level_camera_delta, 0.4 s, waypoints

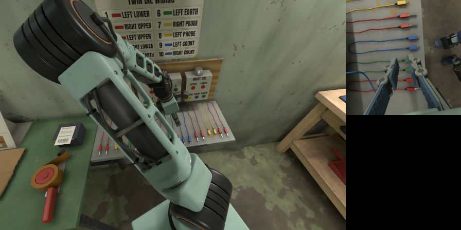R 19 589 495, 26 96 10, 33 1 -95, 23. Camera 749, 0 74 67, 100 0 0

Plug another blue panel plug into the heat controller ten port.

R520525485498580500500
